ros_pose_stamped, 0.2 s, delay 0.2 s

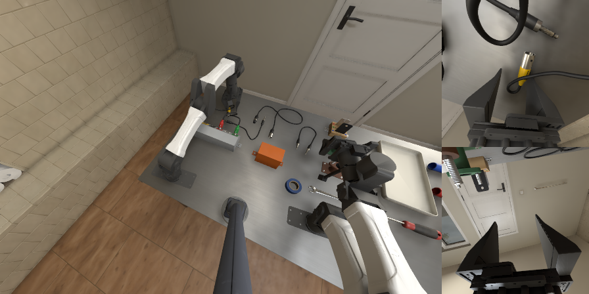R 344 -297 145, 99 7 -10, -8 100 -4, 75. L 513 169 19, -2 -13 -99, -11 99 -13, 52. Camera -96 22 630, 49 17 -85, 33 -94 0
right_pose: {position: {x: 0.3444, y: -0.2970, z: 0.1450}, orientation: {x: -0.043, y: 0.739, z: 0.009, w: 0.672}}
right_gripper: {position: 0.0750}
left_pose: {position: {x: 0.5131, y: 0.1688, z: 0.0191}, orientation: {x: 0.054, y: -0.996, z: 0.067, w: 0.016}}
left_gripper: {position: 0.0522}

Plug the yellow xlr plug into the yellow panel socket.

right_pose: {position: {x: 0.3444, y: -0.2970, z: 0.1449}, orientation: {x: -0.043, y: 0.739, z: 0.009, w: 0.672}}
left_pose: {position: {x: 0.5062, y: 0.1780, z: 0.0172}, orientation: {x: 0.052, y: -0.996, z: 0.063, w: 0.027}}
left_gripper: {position: 0.0272}
